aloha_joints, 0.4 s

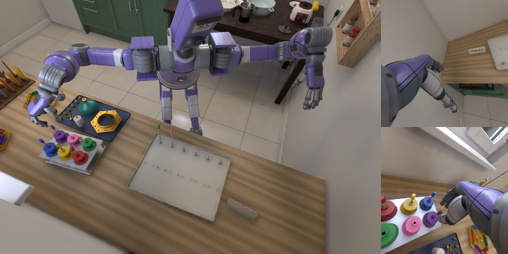R joints 138 112 -82 113 59 -94 61, 319 -607 214, 1 0 -100, 39 -92 0, 27, tips 15 26 124, 24 68 126, 6 68 126, -10 40 66. L joints 128 89 -49 105 92 -99 16, 413 440 354, 0 0 -100, -100 0 0, 96, tips 15 12 123, 21 -106 124, 4 -106 125, -13 -107 122. Torso joints 316. Base. Camera 904 -128 944, -55 13 -83, 15 99 5
[2.241, 1.554, -0.848, 1.829, 1.603, -1.725, 0.274, 1.00, 0.015, 0.012, 0.123, 0.021, -0.106, 0.124, 0.004, -0.106, 0.125, -0.013, -0.107, 0.122, 2.401, 1.960, -1.433, 1.976, 1.034, -1.647, 1.061, 0.28, 0.015, 0.026, 0.124, 0.024, 0.068, 0.126, 0.006, 0.068, 0.126, -0.010, 0.040, 0.066, 0.316, 0.000, 0.000, 0.000]

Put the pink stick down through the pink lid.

[2.242, 1.553, -0.846, 1.827, 1.603, -1.727, 0.274, 1.00, 0.015, 0.012, 0.123, 0.021, -0.106, 0.124, 0.004, -0.106, 0.125, -0.013, -0.107, 0.122, 2.443, 1.984, -1.421, 2.087, 1.153, -1.578, 0.868, 0.28, 0.015, 0.026, 0.125, 0.024, 0.068, 0.126, 0.006, 0.068, 0.126, -0.010, 0.040, 0.066, 0.315, 0.000, 0.000, 0.000]
